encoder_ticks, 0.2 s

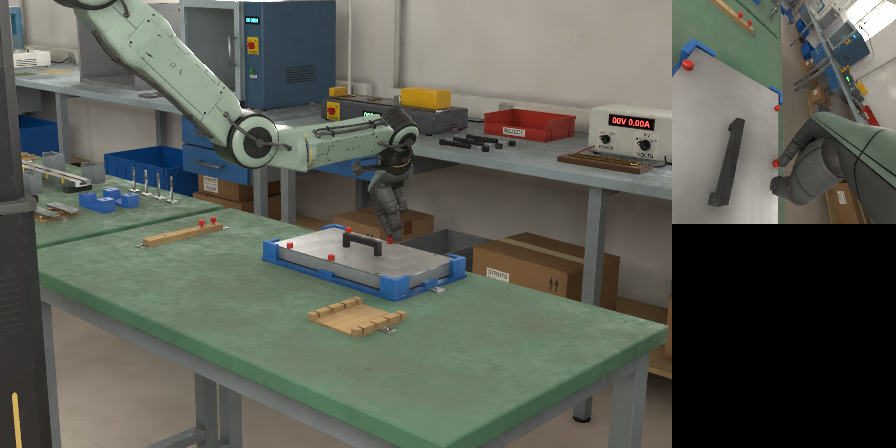R joints 2 38 56 28 -76 -80, 760 69 71, 17 -15 -97, 31 94 -9, 8, tips 19 35 149, 21 73 149, 8 53 89, -13 49 79. Torso joints 751. Base. Camera -479 -1552 624, 54 80 -26, 83 -56 0
2067,2483,2684,2368,1186,1135,8,19,35,149,21,73,149,8,53,89,-13,49,79,751,0,0,2048

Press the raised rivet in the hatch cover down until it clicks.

2064,2487,2665,2355,1192,1135,16,19,33,149,19,86,151,8,53,90,-13,49,79,750,0,0,2048
